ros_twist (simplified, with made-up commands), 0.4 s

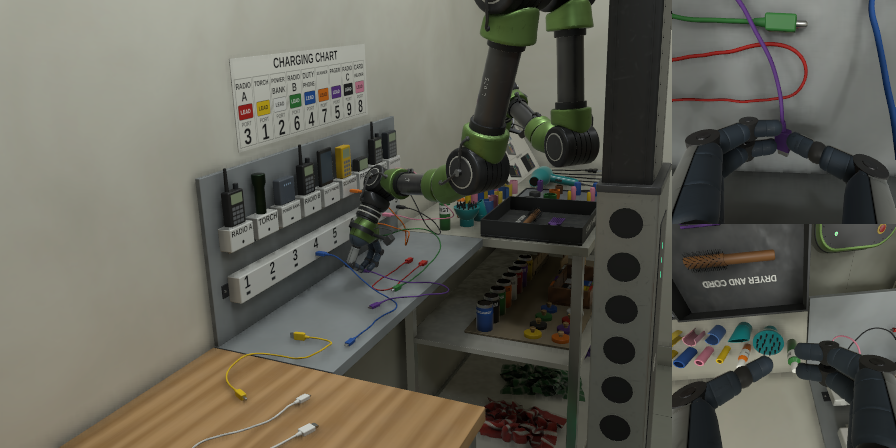R 339 -490 218, 23 1 -97, 0 100 1, 21, tips 0 -19 129, 12 19 131, -12 19 131. L 510 60 36, 14 -12 -98, 21 97 -9, 6, tips 0 11 127, 12 -10 130, -12 -14 132. Base. Camera -281 1555 646, 48 -83 -27, -87 -48 -6

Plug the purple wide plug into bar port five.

right_twist: {linear: {x: 0.000, y: 0.001, z: 0.001}, angular: {x: 0.00, y: 0.00, z: 0.00}}
right_gripper: {position: 0.021}
right_thumb: {thumb_x: 0.000, thumb_y: 0.000, thumb_z: 0.000}
right_index: {index_x: 0.000, index_y: 0.000, index_z: 0.000}
right_middle: {middle_x: 0.000, middle_y: 0.000, middle_z: 0.000}
left_twist: {linear: {x: 0.075, y: -0.039, z: 0.095}, angular: {x: -0.47, y: -0.10, z: 0.16}}
left_gripper: {position: 0.000}
left_thumb: {thumb_x: 0.000, thumb_y: 0.000, thumb_z: 0.000}
left_index: {index_x: 0.000, index_y: 0.000, index_z: 0.000}
left_middle: {middle_x: 0.000, middle_y: 0.000, middle_z: 0.000}
cmd_vel: {linear: {x: 0.000, y: 0.000}, angular: {z: 0.000}}
